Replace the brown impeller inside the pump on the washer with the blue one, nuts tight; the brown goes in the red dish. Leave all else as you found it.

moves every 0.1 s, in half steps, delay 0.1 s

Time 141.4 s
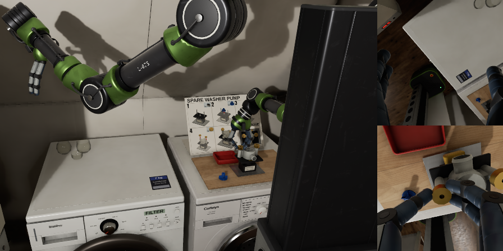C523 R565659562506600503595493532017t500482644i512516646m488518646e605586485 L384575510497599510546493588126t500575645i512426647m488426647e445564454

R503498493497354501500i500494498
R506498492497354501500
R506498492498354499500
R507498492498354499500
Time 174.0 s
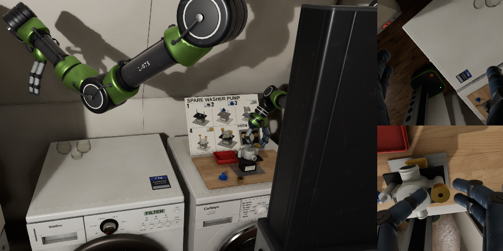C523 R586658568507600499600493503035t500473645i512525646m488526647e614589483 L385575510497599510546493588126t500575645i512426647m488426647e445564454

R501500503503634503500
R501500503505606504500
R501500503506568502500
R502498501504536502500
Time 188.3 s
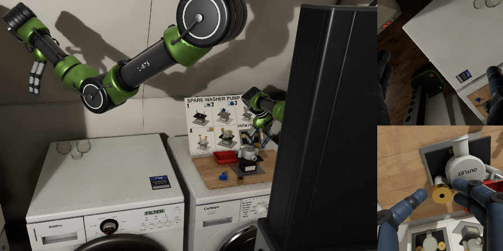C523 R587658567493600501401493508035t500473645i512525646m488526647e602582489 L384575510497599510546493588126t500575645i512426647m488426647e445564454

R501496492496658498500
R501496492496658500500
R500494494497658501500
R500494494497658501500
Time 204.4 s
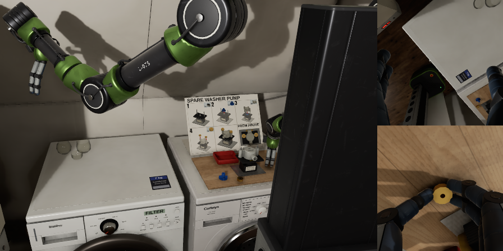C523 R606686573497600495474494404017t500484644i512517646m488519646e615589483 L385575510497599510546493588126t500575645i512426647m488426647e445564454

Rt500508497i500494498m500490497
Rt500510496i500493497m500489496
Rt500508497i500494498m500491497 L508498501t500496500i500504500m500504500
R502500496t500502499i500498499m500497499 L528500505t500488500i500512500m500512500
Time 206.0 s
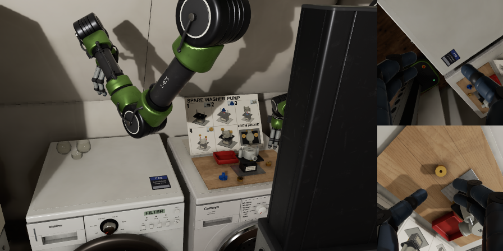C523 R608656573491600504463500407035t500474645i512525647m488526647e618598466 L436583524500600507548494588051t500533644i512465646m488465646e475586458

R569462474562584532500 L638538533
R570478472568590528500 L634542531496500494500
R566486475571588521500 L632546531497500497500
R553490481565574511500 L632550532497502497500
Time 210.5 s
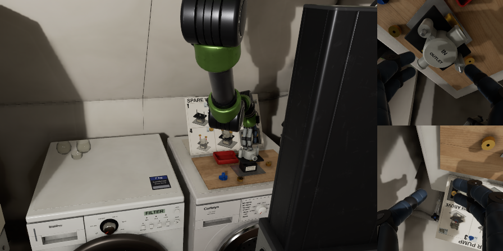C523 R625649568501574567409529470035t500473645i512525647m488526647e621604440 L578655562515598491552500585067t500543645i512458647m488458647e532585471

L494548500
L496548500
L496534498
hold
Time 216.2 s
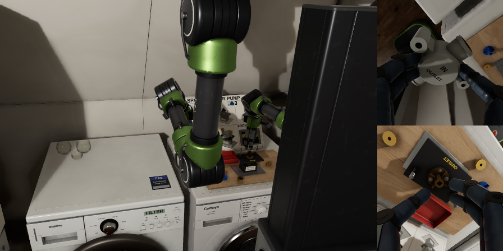C523 R578659562496600492452491413025t500478645i512520647m488521647e605594472 L503632512515598491552500586048t500532645i512467647m488467647e511604423

R505544498
R503530497
R503516499
hold
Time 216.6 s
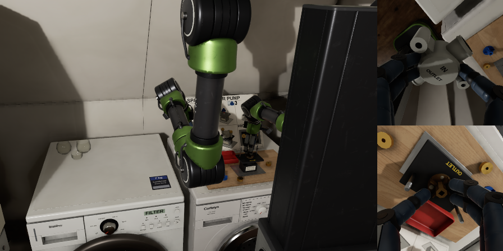C523 R578664562496600492451491413025t500478645i512520647m488521647e605593473 L503632512515598491552500586048t500532645i512467647m488467647e511604423

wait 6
R503498497
hold
hold
hold
Rt500504500i500496500m500495500
Ri500495500
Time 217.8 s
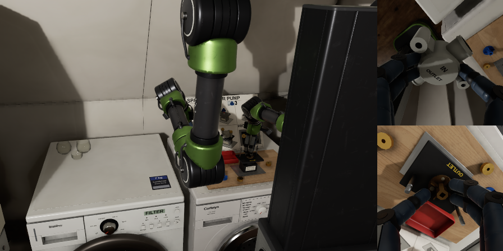C523 R579665562496600492451491413023t500479645i512520647m488520647e605593472 L503632512515598491552500586048t500532645i512467647m488467647e511604423

Rt500505500i500495500m500494500
Rt500505500i500495500m500494500
Rt500505500i500495500m500494500
Rt500505500i500495500m500494500
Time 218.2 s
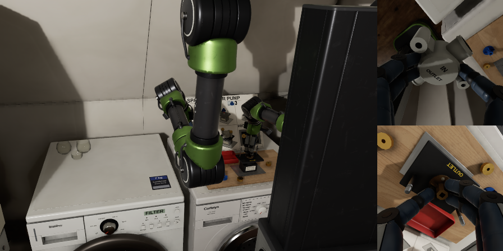C523 R578665562496600492451491413011t500485645i512513647m488513647e605593472 L503632512515598491552500586048t500532645i512467647m488467647e511604423

Rt500505500i500495500m500499499
Rt500499500i500495500m500500499
Rt500499500i500495500
Rt500504499i500498499m500495499
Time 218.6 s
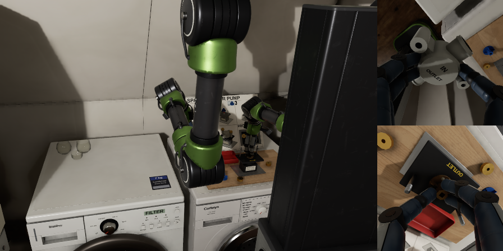C523 R579665562496600492451491413008t500486646i512509647m488513647e605593472 L503632512515598491552500586048t500532645i512467647m488467647e511604423

Rt500507498m500494499
hold
R501496498i500497498
R501480498m500494498
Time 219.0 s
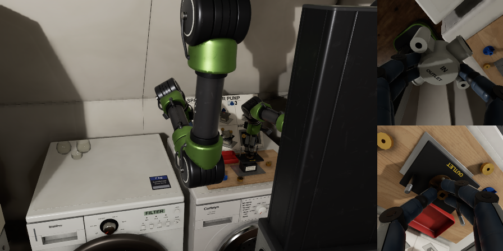C523 R578665562496600492451491413005t500488646i512510647m488512647e605593472 L503632512515598491552500586048t500532645i512467647m488467647e511604423

R501460498
R501436498
R497418503
R478408521
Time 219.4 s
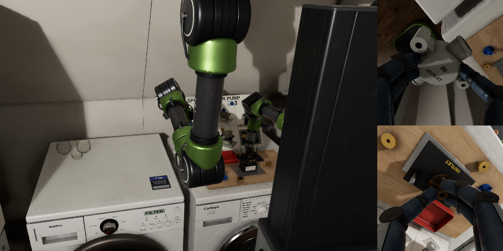C523 R578656563496600493451492413005t500488646i512509646m488512647e606594472 L503632512515598491552500586048t500532645i512467647m488467647e511604423

R457408543
R433418563
R419430575
R415438582
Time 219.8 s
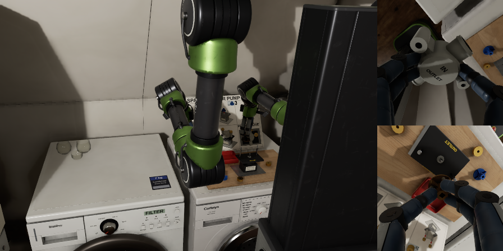C523 R570644571496600492451491413005t500488646i512509646m488512647e600587481 L503632512515598491552500586048t500532645i512467647m488467647e511604423

R415442582499498502500
R426450569
R443460554t500506497m500493497 L502498496
R466474531t500507497i500497499
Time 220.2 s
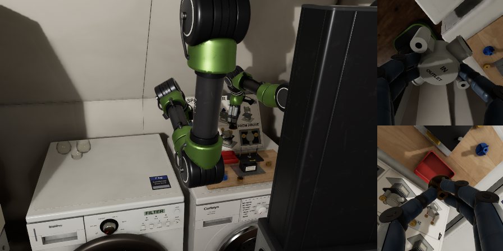C523 R557636583496600492452491413005t500488645i512509646m488512647e590572495 L503632512515598491552500586048t500532645i512467647m488467647e511604423

hold
Ri500496499
Rt500506498
R503498499
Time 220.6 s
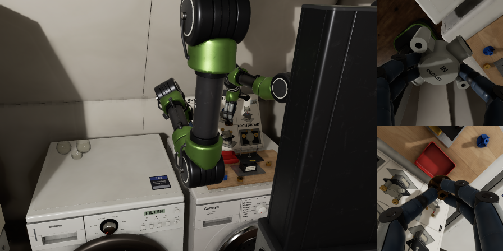C523 R555634585495600492452491413004t500489645i512509646m488512647e589569498 L503632512515598491552500586048t500532645i512467647m488467647e511604423

hold
hold
R503504499e498502504 L501506498e499506502
R502516496e498514504 L501518498e499520502
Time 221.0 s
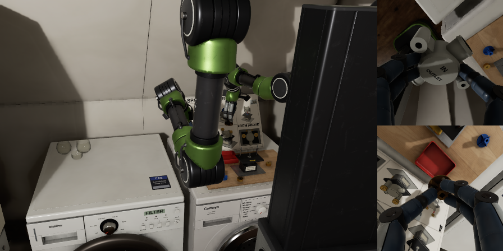C523 R555635586495600492452491413005t500488645i512509646m488511647e589569498 L503632512515598491552500586048t500532645i512467647m488467647e511604423

R502532496e498532504 L502534496e499536502
R502548496e498544504 L503548497e499548502
R503564499e498548506 L503562499e500554500
R503566499e498550506 L503566499e500556500
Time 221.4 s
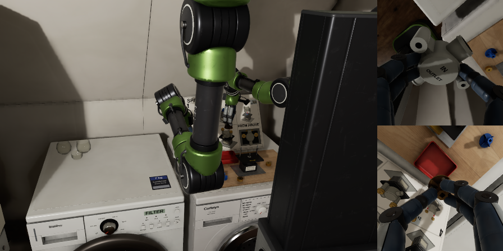C523 R555642586495600492452491413005t500488645i512509646m488511647e589575498 L503639512515598491552500586048t500532645i512467647m488467647e511610423

R503562499e498552504 L501562498e500556500
R502556496e498552504 L501558498e499556502
R502554496e498552504 L501554498e499556502
R502554496e498552504 L501554498e499556502
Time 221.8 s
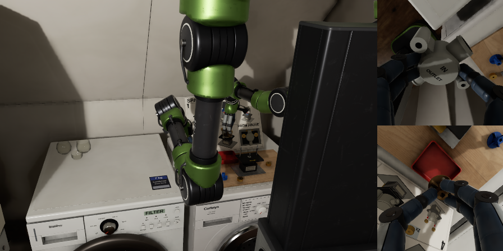C523 R555652586495600492452491413005t500488645i512509646m488511647e588584498 L503649512515598491552500585048t500532645i512467647m488467647e511619423

R502554496e498552504 L503554499e498556504
R503554497e498552504 L503554499e499556502
R503552499e498552504 L503552499e498556504
R503552499e498552504 L501552498e498556504
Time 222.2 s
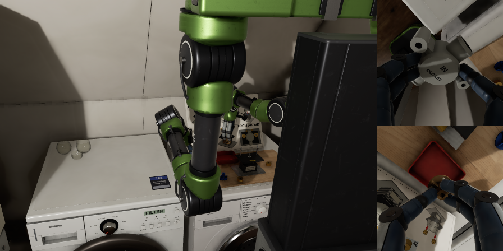C523 R555661586495600492452491413005t500488645i512509646m488511647e588593498 L503658512515598491552500586048t500532645i512467647m488467647e511628423

R501554498e498552504 L501554498e499558502
R502550496e499554502 L501550498e498558504
R502542496e499554502 L501542498e498556506
R502526496e499538502 L501526498e498540506
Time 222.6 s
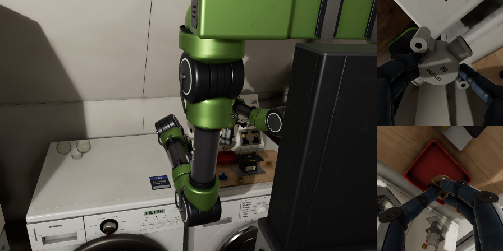C523 R555669586495600492452491413005t500488645i512509646m488511647e589602498 L503667512515598491552500586048t500532645i512467647m488467647e511637423

hold
hold
hold
hold
R503526497504500500500
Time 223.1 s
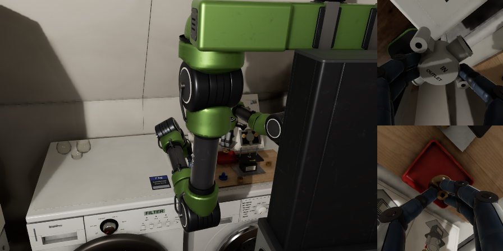C523 R555670586495600492452491413005t500488645i512509646m488511647e589605498 L503668512515598491552500586048t500532645i512467647m488467647e511640423

R503550497
R502564496504500500500
R502560496
R502540496
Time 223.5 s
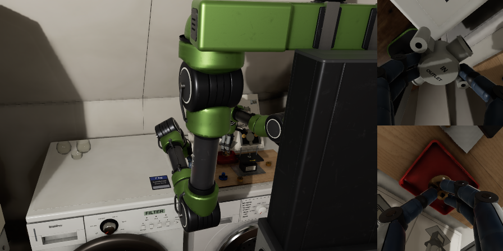C523 R555678586496600494452492413005t500488645i512509646m488511647e588604498 L503668512515598491552500586048t500532645i512467647m488467647e511640423

hold
R501508498502500501500
L503498497
hold
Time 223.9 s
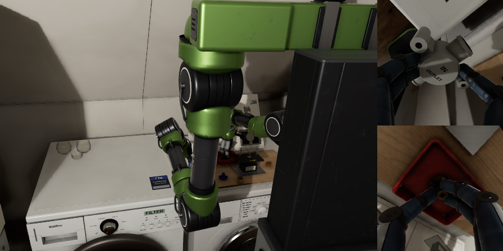C523 R555682586496600494452493413005t500488645i512509646m488511647e588604498 L503668512515598491552500586048t500532645i512467647m488467647e511640423

hold
R503498497t500505498i500497499m500495498
R503494497t500502500i500499500m500498500
R503490497t500499500i500501500m500501500
R502480496t500498500i500502500m500502500
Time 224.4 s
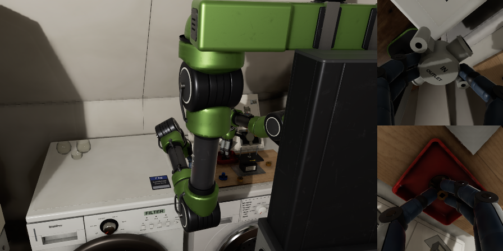C523 R555682586496600495452493413006t500488646i512509647m488512647e588604498 L503668512515598491552500586048t500532645i512467647m488467647e511640423

R502454496t500497500i500504500m500503500 L501498498
R502426496t500496500i500505500m500504500
R502396496t500492500i500510500m500507500
R503378493502500501500t500494500i500508500m500506499
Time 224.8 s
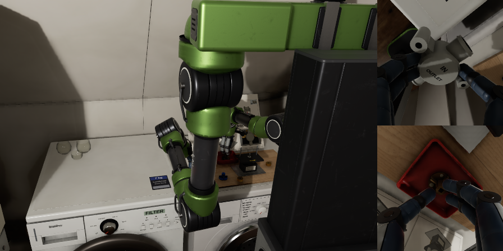C523 R555674586495600495452493413014t500484646i512514647m488516647e589607496 L503668512515598491552500586048t500532645i512467647m488467647e511640423

R499374476507504503500
R494386452514508508500
R489420416521514513500
R484452385525518517500
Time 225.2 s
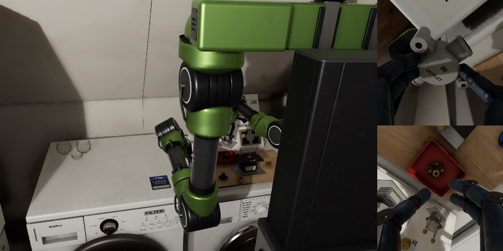C523 R554655582493600500450497414024t500479646i512520647m488521646e591614489 L503668512515598491552500586048t500532645i512467647m488467647e511640423

R480478364517522516500
R479492357504524510500
R476500358485524500500
R475512366471524490500
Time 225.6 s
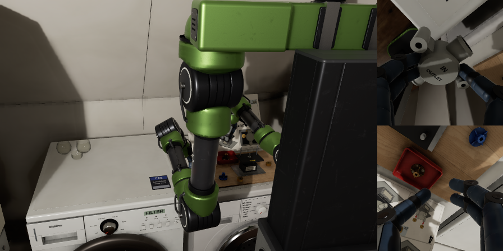C523 R551651562486599510440500420025t500479646i512520647m488521646e593626473 L503668511515598491552500586048t500532645i512467647m488467647e511640423

R479540392469520487500
R484572422473514487500
R492594451482508491500
R498600473
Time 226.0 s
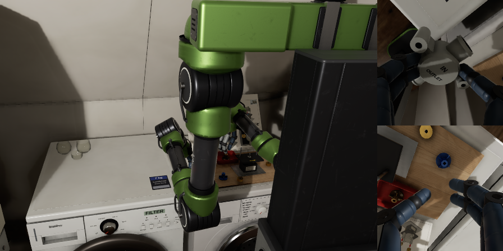C523 R547658545492600497432492427025t500479646i512520647m488521646e592627470 L503668512515598491552500586048t500532645i512467647m488467647e511640423

R502590486
R501576492
R502550496
hold
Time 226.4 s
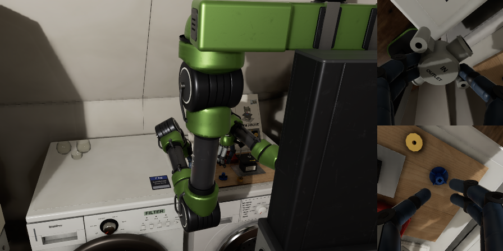C523 R547672543494600494431491428025t500479646i512520647m488521646e593628468 L503668512515598491552500586048t500532645i512467647m488467647e511640423

hold
hold
hold
hold
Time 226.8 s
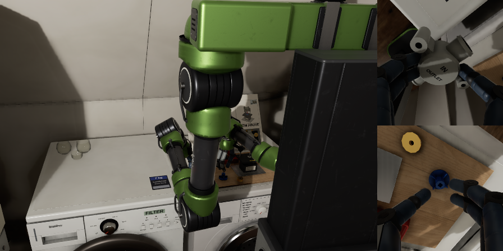C523 R547674543494600494431491428025t500479646i512520647m488521646e593628468 L503668512515598491552500586048t500532645i512467647m488467647e511640423

R500516500
R500534500500502500500
R500546500
R500544500
R501532498
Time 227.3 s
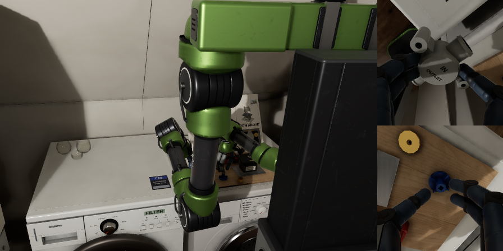C523 R547680543494600494431491428025t500479646i512520647m488521646e593628468 L503668512515598491552500586048t500532645i512467647m488467647e511640423

hold
hold
hold
hold
